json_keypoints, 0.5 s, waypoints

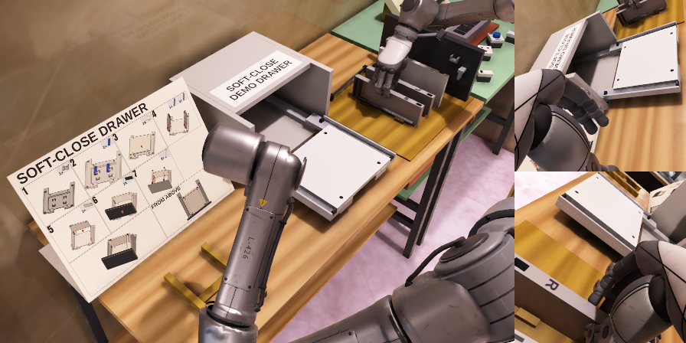R 603 -489 77, 0 1 -100, 1 100 1, 20, tips 16 33 134, 25 69 135, 7 68 135, -11 44 71. L 503 193 263, 0 0 -100, -56 83 0, 46, tips 13 -20 134, 25 -82 136, 6 -82 135, -11 -82 131. Base. Camera 66 667 976, 47 -52 -71, -74 -67 0
{"right": {"points": [603.4, -489.6, 196.5, 603.1, -508.5, 76.4, 603.4, -468.9, 76.7], "thumb": [15.7, 33.0, 134.1], "index": [25.4, 69.3, 135.1], "middle": [6.9, 68.0, 135.5], "ring": [-11.0, 43.6, 71.1]}, "left": {"points": [503.0, 193.0, 383.0, 484.6, 219.9, 262.9, 521.9, 165.3, 263.1], "thumb": [13.5, -19.7, 134.3], "index": [24.7, -82.0, 135.6], "middle": [6.3, -82.0, 135.3], "ring": [-11.2, -82.4, 131.3]}, "base": [0.0, 0.0, 0.000]}

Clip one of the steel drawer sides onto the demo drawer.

{"right": {"points": [601.6, -488.9, 187.6, 602.0, -504.8, 67.5, 602.3, -471.7, 67.7], "thumb": [16.1, 34.8, 134.0], "index": [25.5, 61.8, 135.1], "middle": [7.0, 65.1, 134.9], "ring": [-11.0, 43.5, 70.9]}, "left": {"points": [503.0, 192.9, 383.0, 484.8, 219.4, 262.9, 521.6, 165.6, 263.2], "thumb": [13.8, -19.5, 134.3], "index": [24.7, -82.4, 135.6], "ring": [-11.2, -82.2, 131.3]}, "base": [-0.3, 0.5, 0.000]}
